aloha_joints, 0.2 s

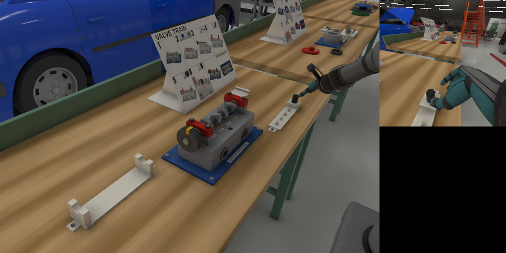R joints 50 36 -8 91 69 3 -11, 431 -492 922, 63 -7 -77, -11 -99 0, 24, tips 12 14 105, 13 64 105, 5 37 63. Torso joints 505. Base. Camera 228 527 1388, 48 -68 -56, -80 -59 3
[0.871, 0.634, -0.131, 1.582, 1.203, 0.050, -0.199, 0.29, 0.012, 0.014, 0.105, 0.013, 0.064, 0.105, 0.005, 0.037, 0.063, 0.505, 0.000, 0.000, 0.000]

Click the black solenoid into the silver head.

[0.901, 0.655, -0.082, 1.569, 1.204, 0.022, -0.217, 0.30, 0.012, 0.014, 0.105, 0.013, 0.064, 0.105, 0.005, 0.036, 0.062, 0.505, 0.000, 0.000, 0.000]
